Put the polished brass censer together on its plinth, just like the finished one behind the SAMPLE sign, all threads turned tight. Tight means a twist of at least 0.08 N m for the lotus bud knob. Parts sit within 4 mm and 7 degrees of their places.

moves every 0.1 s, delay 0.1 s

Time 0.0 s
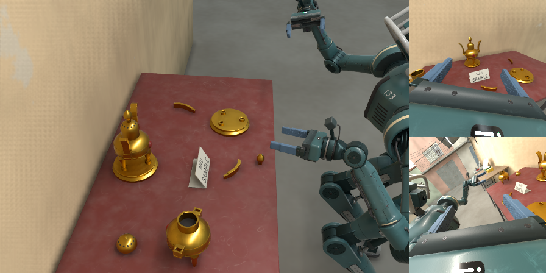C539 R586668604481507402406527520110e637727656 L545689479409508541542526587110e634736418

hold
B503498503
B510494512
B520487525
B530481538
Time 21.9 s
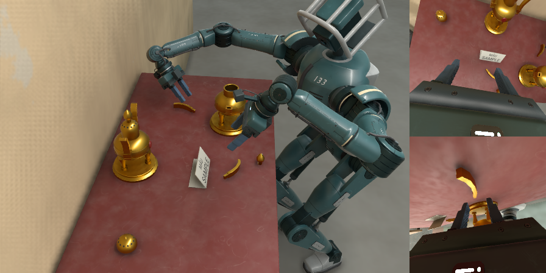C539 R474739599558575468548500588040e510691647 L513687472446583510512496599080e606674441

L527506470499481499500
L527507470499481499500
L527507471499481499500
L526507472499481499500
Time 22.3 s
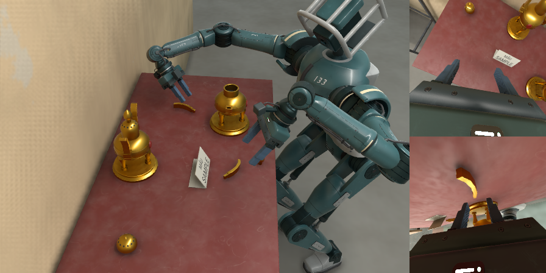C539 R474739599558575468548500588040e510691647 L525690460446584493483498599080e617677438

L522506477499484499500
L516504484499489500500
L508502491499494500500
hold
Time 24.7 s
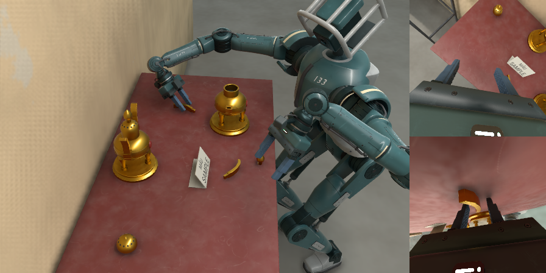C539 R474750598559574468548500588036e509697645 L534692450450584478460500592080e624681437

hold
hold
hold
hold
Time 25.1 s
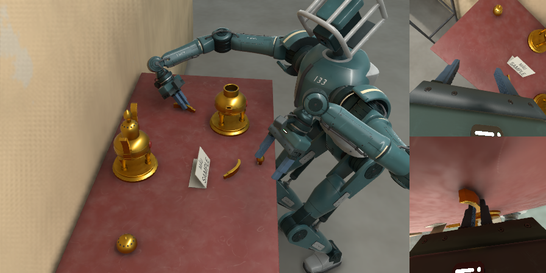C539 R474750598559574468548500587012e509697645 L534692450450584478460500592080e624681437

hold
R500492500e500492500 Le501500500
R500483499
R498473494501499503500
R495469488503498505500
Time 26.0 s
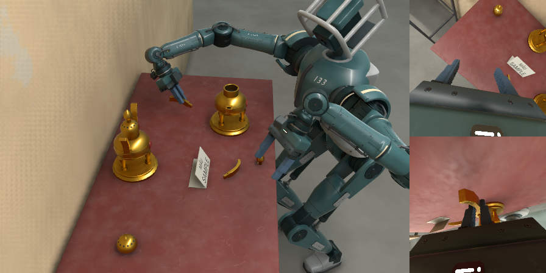C539 R470738589549583475545500589012e508687640 L534692450450584478460500592080e624681438

R493489463507495517500
R498487464507495517500
R504483465508495518500
R510481466508495517500
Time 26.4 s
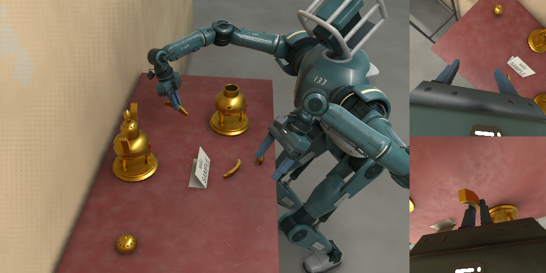C539 R467734573529595487538501593012e508680630 L534692450450584478460500592080e624681438

R515479467507494517500
R518477468507494517500
R519476468507495517500
R520476468507495517500
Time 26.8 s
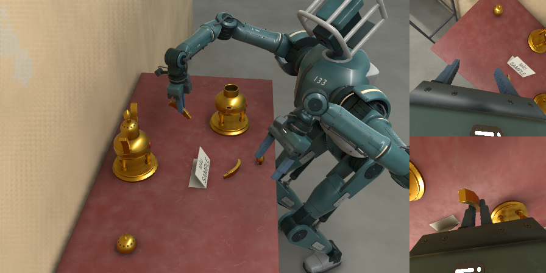C539 R473726560504600500530499595012e510670623 L534692450450584478460500592080e624681438

R520476468507495517500
R520475469507495517500e517473471
R521476472507495517500
R523477476507495517500
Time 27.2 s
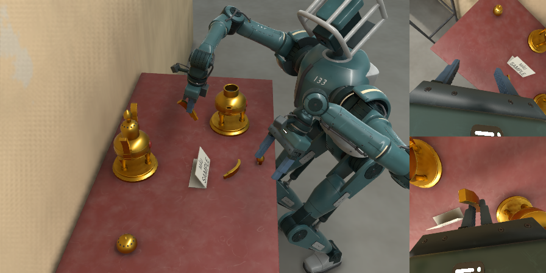C539 R481716547479597509524496597012e516659612 L534692450450584478460500592080e624681438

R526479487508495517500
R530481498508495516500
R534485511508495516500
R537488522507495516500
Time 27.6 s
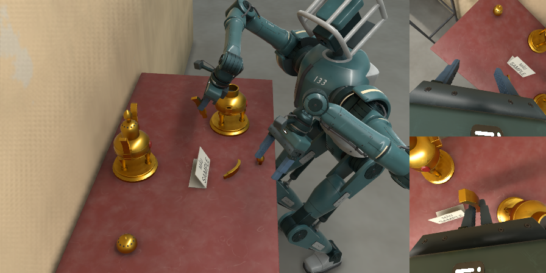C539 R492707541455588517518490598012e524649605 L534692449450584478460500592080e624681438

R539489530507495516500
R540491533507496515500
R534496529506497512500
R526503522505497509500
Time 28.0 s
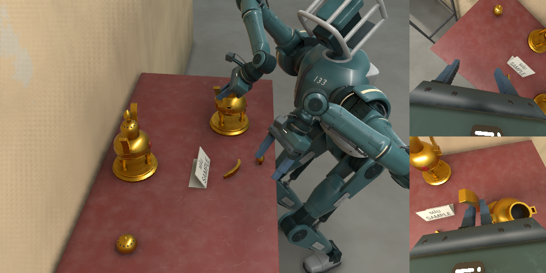C539 R507703552435573521514484598012e533638610 L534692450450584478460500592080e624681438

R515510513503499505500e508494496
R506515505e502499492
R501511501501500500500
hold
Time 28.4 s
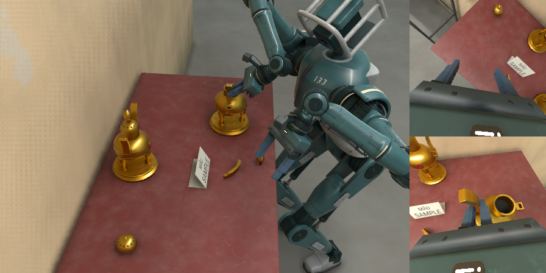C539 R515706558428565523513481597012e537635610 L534692450450584478460500592080e624681438

hold
hold
R501501499
R501503499
R502504499500499500500
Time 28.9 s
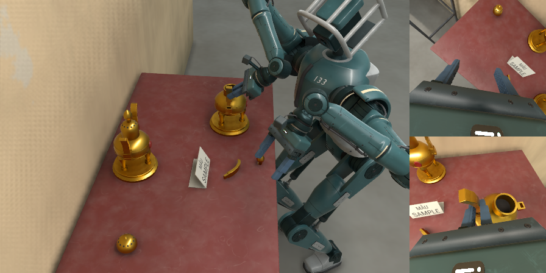C539 R515708558428565523513480597012e536635609 L534692450450584478460500592080e624681437

R501504500
R501505500
R500505500
R500505500
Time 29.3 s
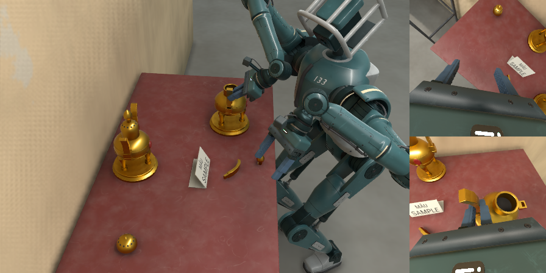C539 R515709558428565522512480597012e536636608 L534692450450584478460500592080e624681437

R500505500
R500505500
R500505500
R500505500
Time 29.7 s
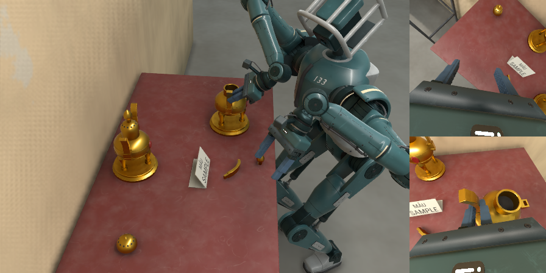C539 R515712558428565522512480597012e535637607 L534692450450584478460500592080e624681437

R500505500
R500504500
R501503500
R501503500
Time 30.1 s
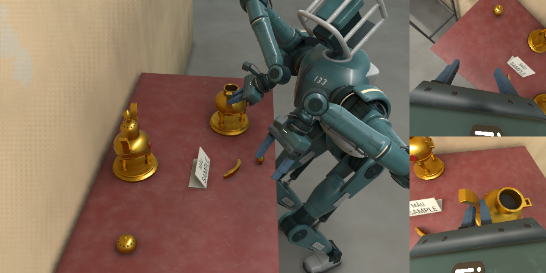C539 R515714558428566522512480597012e535638606 L534692450450584478460500592080e624681437

R500503500
hold
R500502500
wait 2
R500500500500500500500
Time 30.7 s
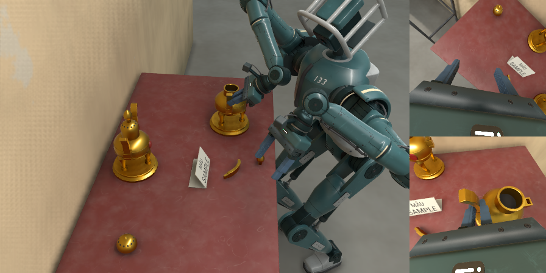C539 R515714558427565522512480597012e535638605 L534692450450584478460500592080e624681437

hold
hold
hold
R500500500
hold
hold
hold
R500500500500500500519
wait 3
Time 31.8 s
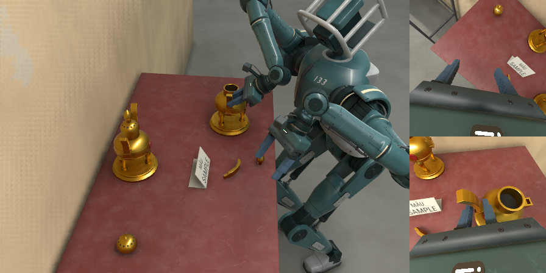C539 R515714558427565522512480597028e535638605 L534692450450584478460500592080e624681437

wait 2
R505496498
R512491496
R521483494
R525478491
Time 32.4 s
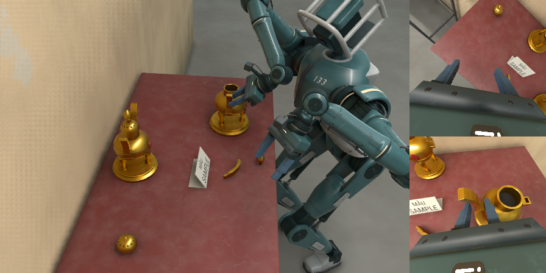C539 R517713557427565522512480597031e536637605 L534692450450584478460500592080e624681437

R521480484500497499500
R513489477499494498510
R499501468499490496500
R489512459499486495500
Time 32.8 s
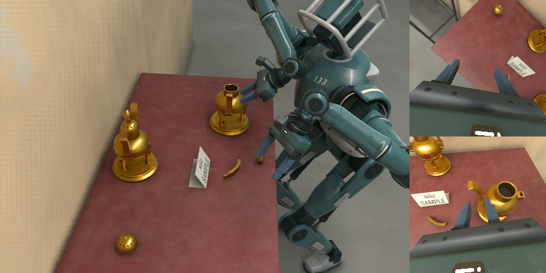C539 R526705551427566519508481598036e540634602 L534692450450584478460500592080e624681437

R484519456498483495500
R486521458498482495500
R488522462498482495500
R490523465498482495500
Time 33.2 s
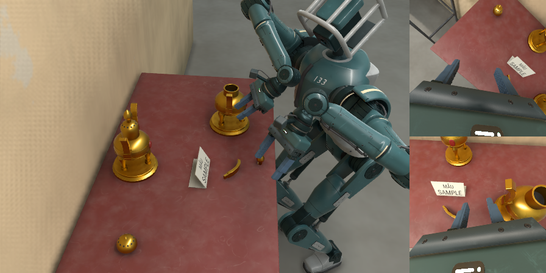C539 R521712534430572502485483597041e535641597 L534692450450584478460500592080e624681437

R491524467498482495500
R493525468498482495500
R494526469498481495500e486518496
R495525471498481495500
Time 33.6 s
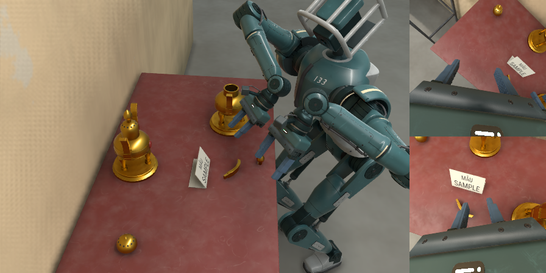C539 R517721520438577483460487591041e529649594 L534692450450584478460500592080e624681437

R498525474498482495500
R500526478498482494500
R504527483498482494500
R506525487497483494500
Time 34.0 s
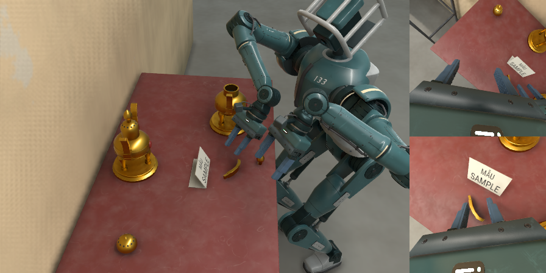C539 R517732509450580467438494578041e523657593 L534692450450584478460500592080e624681437

R507520491498486495500
R505514494499490496500
R502507497
hold
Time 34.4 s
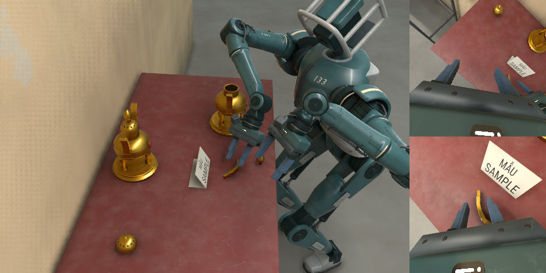C539 R519740505464582456423501564041e518664594 L534692450450584478460500592080e624681437

hold
hold
R500505500
R500511500499500500500
R500519500
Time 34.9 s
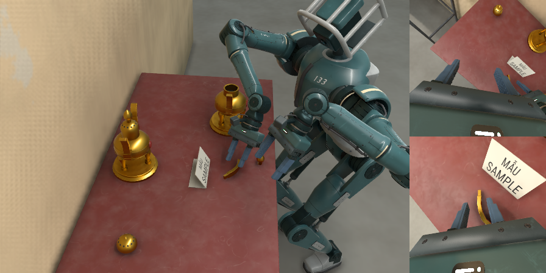C539 R519741504465582455423502563041e518665594 L534692450450584478460500592080e624681437

R500522501e499509495
R500520501
R500514500
R500507500
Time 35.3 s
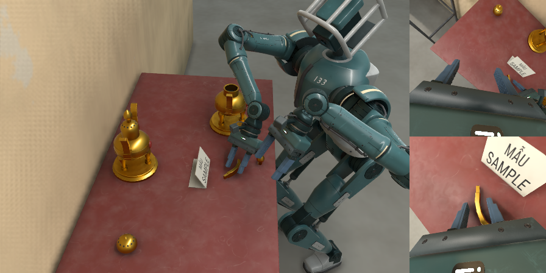C539 R519749505465582455423502563041e517669592 L534692450450584478460500592080e624681438

hold
R500500500
R500500500500499500460
hold
R500500500500500500500
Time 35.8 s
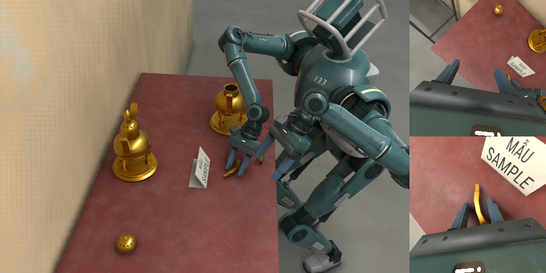C539 R519751505465582454422502563039e517670592 L534692450450584478460500592080e624681438

hold
hold
hold
hold
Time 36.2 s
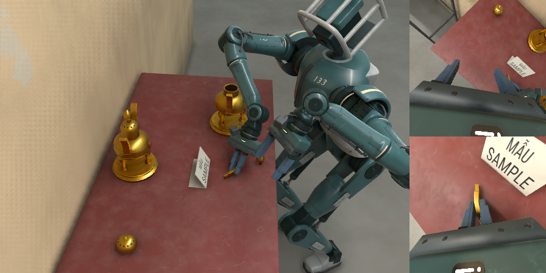C539 R519751505465582454422502563012e517670592 L534692450450584478460500592080e624681438

hold
R500492500
R500482500
R500468502500501499500
R501458506501501497500
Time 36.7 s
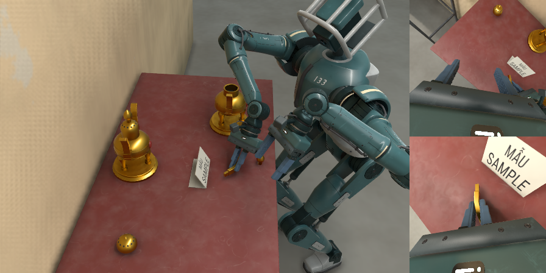C539 R519746505466582455422502563011e517668593 L534692450450584478460500592080e624681438

R501452513501502494500e503475524
R500450519502504491500
R500450522503504489500
R500449522504505489500
